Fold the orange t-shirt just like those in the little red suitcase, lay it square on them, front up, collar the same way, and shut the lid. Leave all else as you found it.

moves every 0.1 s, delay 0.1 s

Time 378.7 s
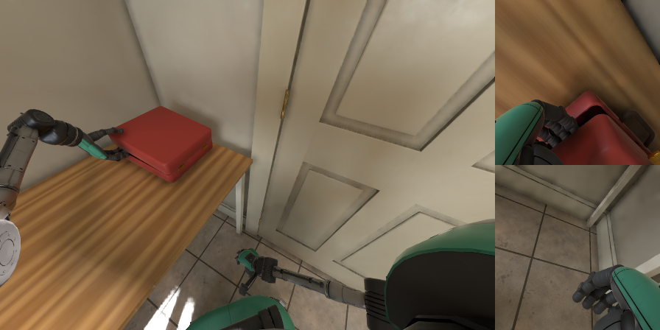C545 R506711297499599488435509576060t515510624i521584626m504584625r487585621l473586609e576602257 L386598376547529583520405522060t515491625i521416625m504416626r487415621l472413609e408562265 E483538

L499501497
L498500497r500503501
L498500496500500499500
L498500496
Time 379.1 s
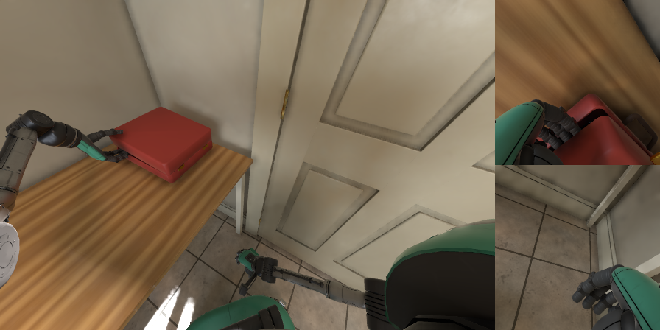C545 R506711297499599488435509576060t515510624i521584626m504584625r487585621l473586609e576602257 L385599375547530583520405522060t515491625i521416626m504415626r487415622l472413609e408563265 E483538

L499500497499500499500r500502500
L499499498
L499499498m500500499
L499500497r500501499
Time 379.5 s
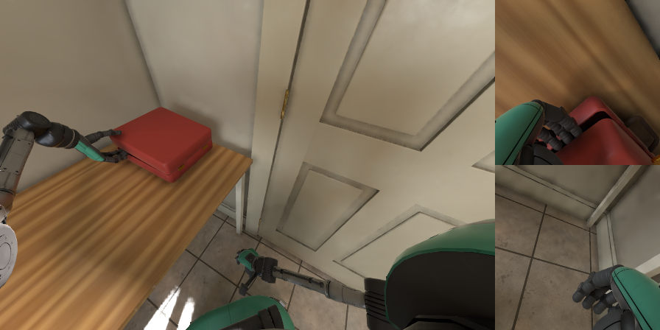C545 R506711297499599488435509576060t515510624i521584626m504584625r487585621l473586609e576602257 L385599374547530583519405523060t515491625i521416626m504415626r487416622l472413609e408563264 E483538

L499500497m500501499r500499499
L499500498500500499500
L499500499r500498500
L499499499
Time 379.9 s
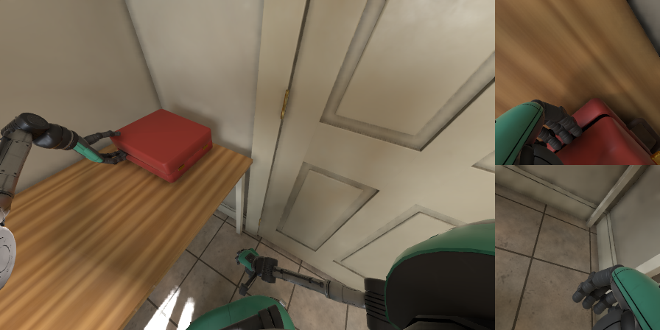C545 R506711297499599488435509576060t515510624i521584626m504584625r487585621l473586609e576602257 L384599373548529583518405523061t515491625i521414626m504415625r487416621l472413609e407564264 E483538

L499499499499500499500
L499500498
hold
L500502498
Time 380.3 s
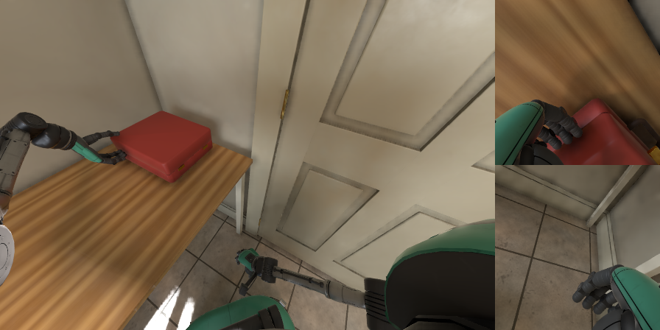C545 R506711297499599488435509576060t515510624i521584626m504584625r487585621l473586609e576602257 L384599372548530583517405524060t515491625i521416626m504416625r487415621l472413609e407563264 E483538

L499501499m500500501
L499501499
hold
L500501499
hold
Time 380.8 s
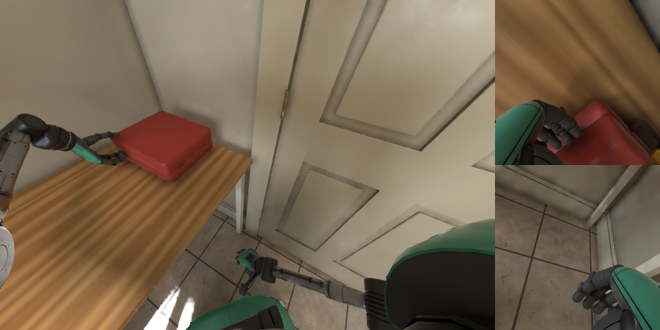C545 R506711297499599488435509576060t515510624i521584626m504584625r487585621l473586609e576602257 L383600372548530583517405524060t515491625i521416626m504416626r487415621l472413609e407563264 E483538

L500501499
L500501500
hold
L500501500
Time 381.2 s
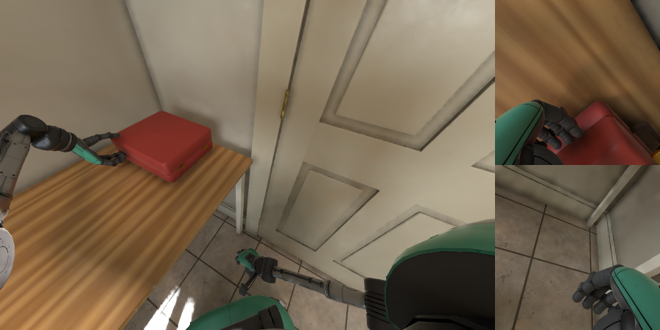C545 R506711297499599488435509576060t515510624i521584626m504584625r487585621l473586609e576602257 L383601372548530583517405524060t515491625i521416626m504416626r487415621l472413609e407564263 E483538

L500501499
L500502499
L499501499
L499501498
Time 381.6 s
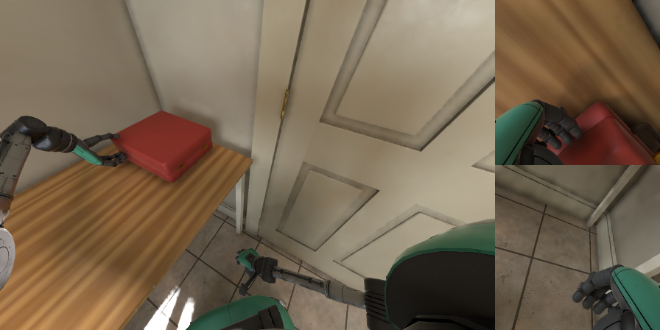C545 R506711297499599488435509576060t515510624i521584626m504584625r487585621l473586609e576602257 L383601372548530583517405524060t515491625i521416626m504416626r487415621l472413609e407564263 E483538

L499500498
L499501497
L499500497
L498500496
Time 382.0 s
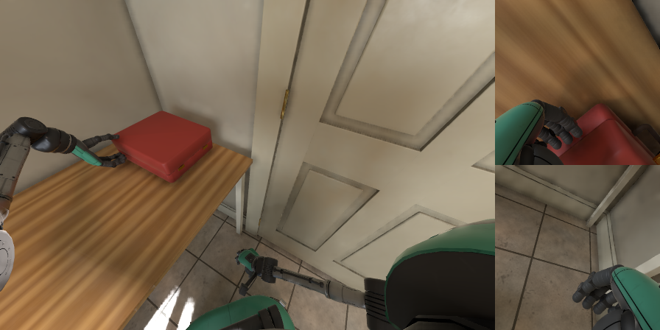C545 R506711297499599488435509576060t515510624i521584626m504584625r487585621l473586609e576602257 L383602371548530583517405524060t515491625i521416626m504416626r487415621l472413609e407565263 E483538

hold
hold
hold
L499496492501500501500t500506500i500494500m500494500r500494500l500495499
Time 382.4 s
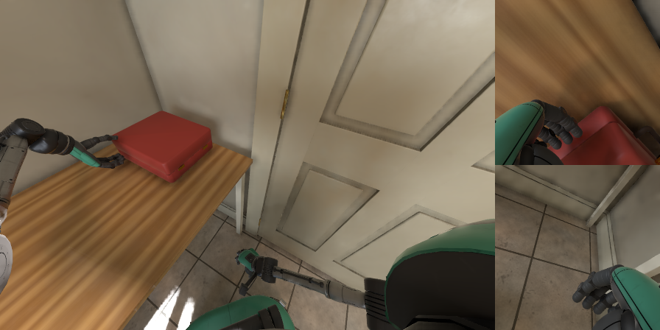C545 R506711297499599488435509576060t515510624i521584626m504584625r487585621l473586609e576602257 L382602370548530583517405524060t515491625i521416626m504416626r487415621l472413609e406565262 E483538

L498491484502500503500t500511500i500488500m500488500r500488500l500490497
L497488478502500504500t500516500i500484500m500484500r500487500l500487495
L499485478502500504500t500517498i500486499m500483499r500484500l500488494
L501484476503500504500t500511498l500491496
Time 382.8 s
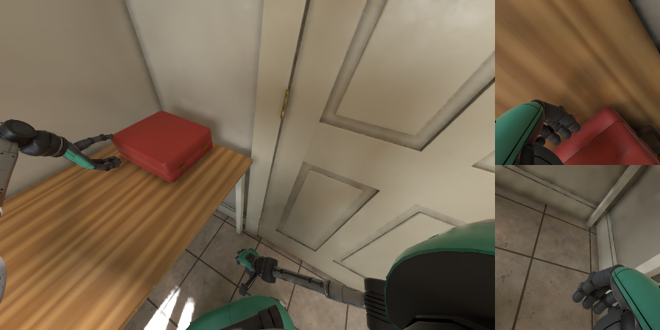C545 R506711297499599488435509576060t515510624i521584626m504584625r487585621l473586609e576602257 L382599365547530583521405522082t515501625i521404626m504405626r487405622l472404607e404572255 E483538

L504484475504500505500i500495499r500493500
L505482474504500506500
L506481473504500506500r500499500
L507480471504500506500
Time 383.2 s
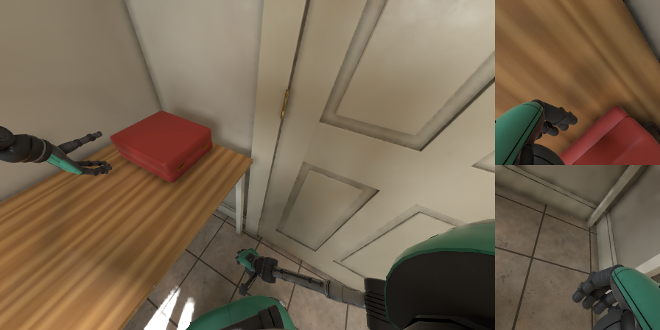C545 R506711297499599488435509576060t515510624i521584626m504584625r487585621l473586609e576602257 L383592354544530585528406518096t515512623i521395624m504394625r487394622l473397603e401579243 E483538

L509481471504500506500
L509480472504500506500e493506470
L510480473504500506500
L512480474504501506500
